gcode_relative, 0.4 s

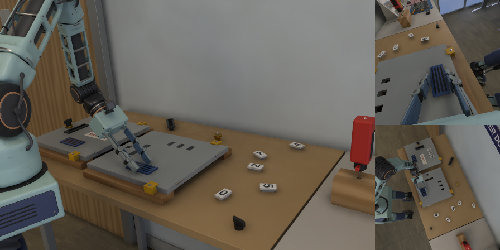R 383 122 65, 23 -67 -70, -95 -32 -1, 44. Base. Camera -40 -797 533, 52 78 -34, 82 -57 -7

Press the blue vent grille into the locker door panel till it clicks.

G91 G1 X0.2 Y0.0 Z1.1 A0.0 B-0.2 C0.0 S59.7
